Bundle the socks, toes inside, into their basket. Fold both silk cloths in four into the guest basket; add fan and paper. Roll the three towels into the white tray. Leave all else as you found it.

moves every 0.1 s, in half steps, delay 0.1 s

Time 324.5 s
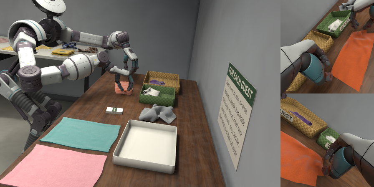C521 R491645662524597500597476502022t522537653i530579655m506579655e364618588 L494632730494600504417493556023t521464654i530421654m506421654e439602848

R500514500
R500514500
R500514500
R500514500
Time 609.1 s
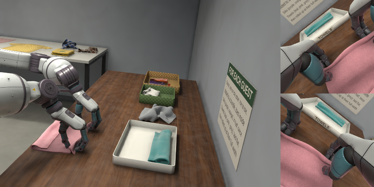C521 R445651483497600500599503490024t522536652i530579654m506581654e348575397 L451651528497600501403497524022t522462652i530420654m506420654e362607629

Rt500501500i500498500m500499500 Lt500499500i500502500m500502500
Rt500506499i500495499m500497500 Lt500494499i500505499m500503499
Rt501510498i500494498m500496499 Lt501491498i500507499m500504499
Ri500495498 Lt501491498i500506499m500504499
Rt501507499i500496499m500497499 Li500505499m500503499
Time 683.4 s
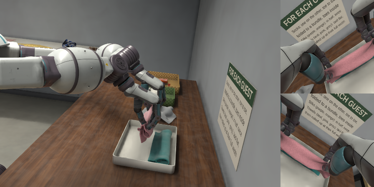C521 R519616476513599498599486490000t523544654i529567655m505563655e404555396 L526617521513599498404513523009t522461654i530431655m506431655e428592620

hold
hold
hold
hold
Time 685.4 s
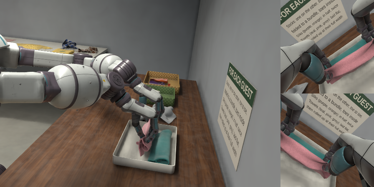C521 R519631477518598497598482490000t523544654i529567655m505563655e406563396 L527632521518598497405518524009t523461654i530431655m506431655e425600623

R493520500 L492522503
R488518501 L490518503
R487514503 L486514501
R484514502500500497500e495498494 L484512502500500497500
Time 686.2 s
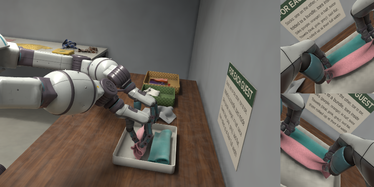C521 R513639478520598497597480490000t523544654i530566655m505563655e405567394 L521639522520598497405520524009t523461654i530431655m506431655e422605627

R487506503 L487506503499500498500
R484514502500500500500 L484514502
R487512503 L487512503
R490510503 L490510503
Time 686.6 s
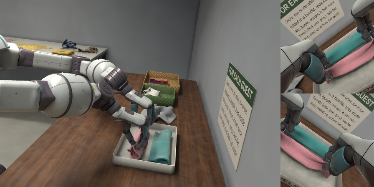C521 R510641478520598497597480490000t523544654i530566655m505563655e404568393 L518641523520598496405521524009t523461654i530431655m506431655e421606629

R490510503 L490510503
R490508503 L490508503
R488508501 L488510501
R488510501 L488510501
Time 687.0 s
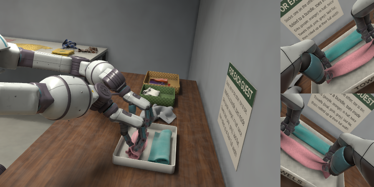C521 R509643479520598497597480490000t523544654i530566655m505563655e404569392 L516643523520598496405521524009t523461654i530431655m506431655e420606630

R488510501 L488510501
R490510503 L491508502
R493508500 L492508503
R493508500e500500500 L494508502
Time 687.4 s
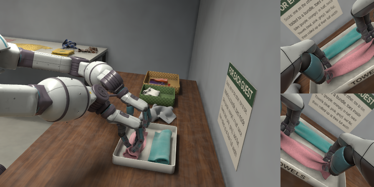C521 R506645479520598497597480490000t523544654i530566655m505563655e404570391 L514645524520598496405521524009t523461654i530431655m506431655e418608631

R494508499e499498498 L496508501
R496506501e500500500 L497504500
hold
hold
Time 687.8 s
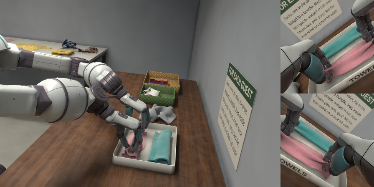C521 R505645479520598497597480490000t523544654i530566655m505563655e404570391 L513646524520598496405521524009t523461654i530431655m506431655e418608632

hold
R506498498501500512500 L507496500501500512500
R513492497503500523500 L512490499504500522500
R518486497505500529500e511476521 L518482497506500528500e530464464
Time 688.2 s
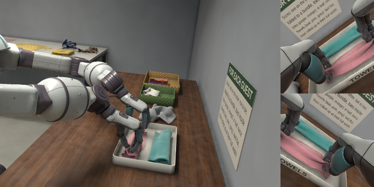C521 R506645479513599497599487490000t523544654i530566655m505563655e404569393 L514645524513599497404513524009t523461654i530431655m506432655e420606629

R518486497505500529500e514480525 L516486498505500529500m500506498
R518486497505500526500e511486521 L518486497503500528500
R515492496507500525500t500515495e513500520 L516492498502500526500
R519492495507500522500e513502520 L518490497500502523500
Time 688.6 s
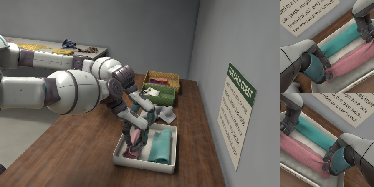C521 R508642479494600501599506490000t523544654i530566655m506562655e407566397 L516643523494600500403494524008t523461654i530431654m506432655e426601621

R518498494509500521500e511506517 L517496499500500523500
R518496497509500521500 L519496498501500522500t500485496
R518494497507500522500 L519494498501500522500
R516502495506498521500 L516504498501502522500
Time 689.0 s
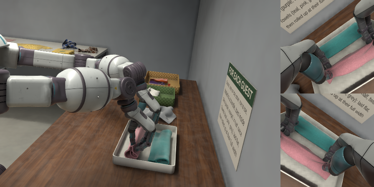C521 R511642478478597507597522491000t523544654i530566655m506562655e410568402 L519642523478598501405478524007t522460653i530431654m506432655e430598614

R519504495506498518500 L519504498500502520500m500506497
R518508497506500518500 L519506498500500520500
R518508497509500518500 L518506497500500520500i500509497
R518508497509500518500 L518508497500502520500
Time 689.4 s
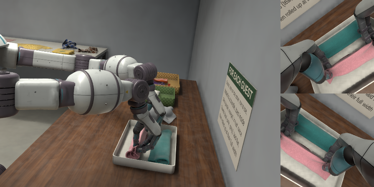C521 R514642478465593512593535493000t523544654i530566655m506562654e414572408 L522643522464593501410465525007t523459653i530432654m505432655e434597604

R516510495506498518500 L516508498499502518500
L510506500t500485496
hold
hold
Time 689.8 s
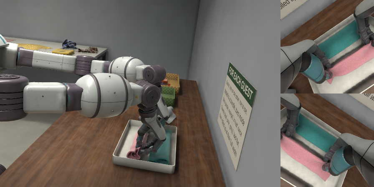C521 R516644477458590514590543495000t523544654i530566655m506561654e416575412 L524644522456590500414457526006t523459654i530432655m505432655e436597598

Li499509497m501506498
hold
R502502499 L502502499
R503502498 L502502499501500502500m500507497
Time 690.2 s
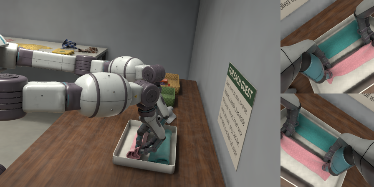C521 R516643477458590514590543495000t523544654i530566655m506561654e416574412 L524644522456590501413458526006t523459654i530432655m506433655e436597599

R503502498 L502502499i499510497
hold
Lt500485495
Lt500484495i500510496m501507497
hold
R502502499501500502500 L503500500
